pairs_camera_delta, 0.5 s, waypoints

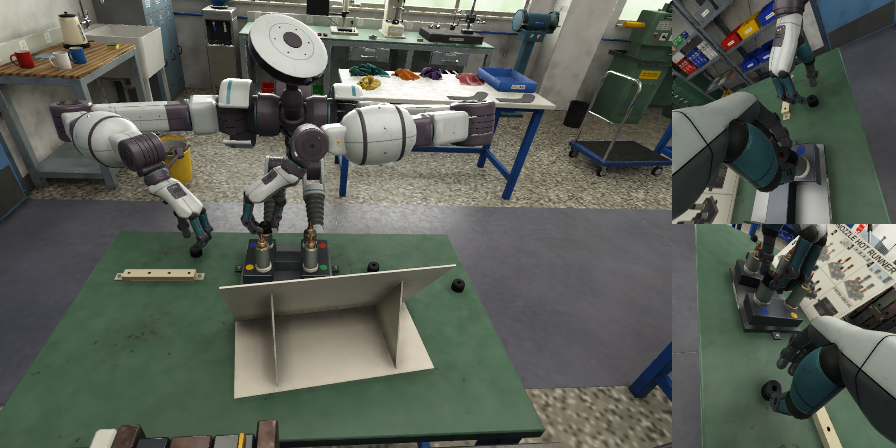R -390 34 1028, -6 81 59, 81 39 -45, 39, tips 21 29 153, 34 88 155, 9 88 154. L -187 0 1000, -6 81 58, 88 -24 41, 22, tips 22 -37 153, 33 -79 154, 8 -80 154. Base. Camera 717, 6 -81 -58

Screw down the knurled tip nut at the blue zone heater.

R: position x=+0 y=+0 z=+0 rotation rx=-0.4 ry=+0.3 rz=+0.2 grip=+1 thumb thumb_x=+0 thumb_y=+0 thumb_z=+0 index index_x=+0 index_y=+0 index_z=+0 middle middle_x=+0 middle_y=+0 middle_z=+0 | L: position x=+0 y=+1 z=+0 rotation rx=-2.0 ry=+35.1 rz=+25.3 grip=-14 thumb thumb_x=+1 thumb_y=-13 thumb_z=-3 index index_x=-1 index_y=+7 index_z=-2 middle middle_x=+0 middle_y=+7 middle_z=-2 | base forward=+0 left=+0 turn_left=+0.0
